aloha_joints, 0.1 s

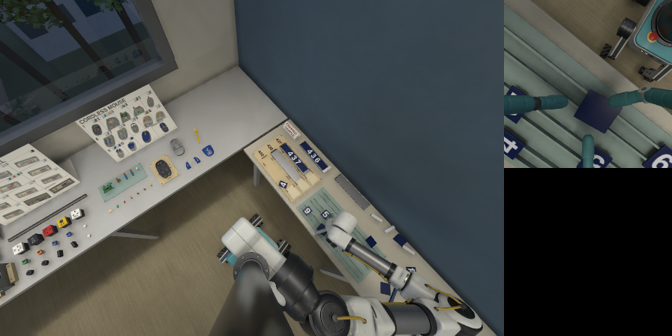R joints 78 53 -124 135 50 -71 5, 343 -197 13, 1 -7 -100, 3 100 -7, 56, tips 0 -34 178, 30 17 178, -29 17 178. Torso joints 454. Base. Camera 19 29 1145, 26 25 -93, 69 -72 0
[1.362, 0.928, -2.173, 2.362, 0.878, -1.239, 0.089, 0.32, 0.000, -0.034, 0.178, 0.030, 0.017, 0.178, -0.029, 0.017, 0.178, 0.454, 0.000, 0.000, 0.000]

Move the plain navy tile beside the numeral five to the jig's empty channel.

[1.344, 0.919, -2.175, 2.334, 0.880, -1.220, 0.077, 0.32, 0.000, -0.034, 0.178, 0.030, 0.017, 0.178, -0.030, 0.018, 0.178, 0.454, 0.000, 0.000, 0.000]
